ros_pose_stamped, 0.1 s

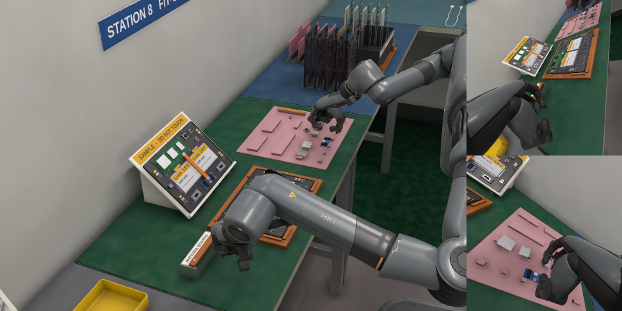R 443 -212 44, 0 0 -100, 96 -26 0, 9, tips 17 28 108, 26 64 109, 6 44 75, -13 41 67. L 500 427 76, 0 -1 -100, -70 71 -1, 9, tips 17 -28 107, 26 -64 109, 6 -44 74, -13 -40 66. Base. Camera 184 1219 869, 31 -79 -53, -94 -34 -5
right_pose: {position: {x: 0.4433, y: -0.2119, z: 0.0439}, orientation: {x: -0.795, y: -0.607, z: -0.002, w: 0.001}}
right_gripper: {position: 0.0091}
right_thumb: {thumb_x: 0.0174, thumb_y: 0.0284, thumb_z: 0.1075}
right_index: {index_x: 0.0255, index_y: 0.0642, index_z: 0.1093}
right_middle: {middle_x: 0.0056, middle_y: 0.0437, middle_z: 0.0746}
right_ring: {ring_x: -0.0131, ring_y: 0.0405, ring_z: 0.0667}
left_pose: {position: {x: 0.5002, y: 0.4275, z: 0.0765}, orientation: {x: 0.378, y: -0.926, z: 0.003, w: 0.002}}
left_gripper: {position: 0.0092}
left_thumb: {thumb_x: 0.0173, thumb_y: -0.0282, thumb_z: 0.1075}
left_index: {index_x: 0.0255, index_y: -0.0643, index_z: 0.1089}
left_middle: {middle_x: 0.0056, middle_y: -0.0437, middle_z: 0.0744}
left_ring: {ring_x: -0.0131, ring_y: -0.0405, ring_z: 0.0664}
base: {forward: 0.0000, left: 0.0000, turn_left: 0.000}

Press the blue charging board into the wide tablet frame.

right_pose: {position: {x: 0.4420, y: -0.2162, z: 0.0308}, orientation: {x: -0.795, y: -0.606, z: -0.001, w: -0.002}}
right_gripper: {position: 0.0089}
right_thumb: {thumb_x: 0.0172, thumb_y: 0.0284, thumb_z: 0.1072}
right_middle: {middle_x: 0.0056, middle_y: 0.0437, middle_z: 0.0747}
right_ring: {ring_x: -0.0135, ring_y: 0.0407, ring_z: 0.0667}
left_pose: {position: {x: 0.5008, y: 0.4279, z: 0.0758}, orientation: {x: 0.378, y: -0.926, z: 0.003, w: 0.002}}
left_gripper: {position: 0.0097}
left_thumb: {thumb_x: 0.0174, thumb_y: -0.0283, thumb_z: 0.1075}
left_index: {index_x: 0.0259, index_y: -0.0643, index_z: 0.1089}
left_middle: {middle_x: 0.0056, middle_y: -0.0437, middle_z: 0.0745}
left_ring: {ring_x: -0.0132, ring_y: -0.0405, ring_z: 0.0665}
base: {forward: -0.0001, left: 0.0000, turn_left: 0.000}
